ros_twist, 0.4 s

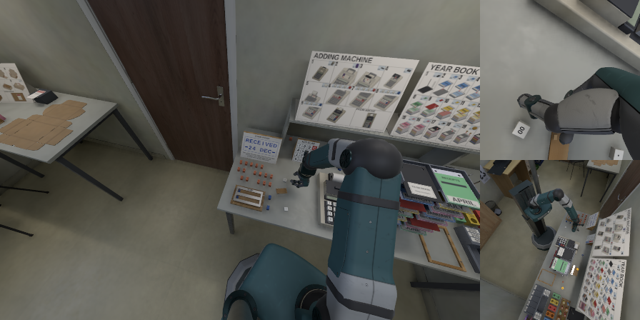R 513 259 60, -9 59 -80, 12 -79 -60, 0, tips 64 45 113, 21 47 121, 5 37 105. Base. Camera -2 219 850, 46 36 -81, 62 -79 0

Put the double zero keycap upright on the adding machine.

twist: {linear: {x: -0.011, y: 0.050, z: -0.040}, angular: {x: 0.00, y: 0.00, z: 0.09}}
gripper: {position: 0.000}
thumb: {thumb_x: 0.000, thumb_y: 0.000, thumb_z: 0.000}
index: {index_x: 0.000, index_y: 0.000, index_z: 0.000}
middle: {middle_x: 0.000, middle_y: 0.000, middle_z: 0.000}
cmd_vel: {linear: {x: 0.000, y: 0.000}, angular: {z: 0.000}}
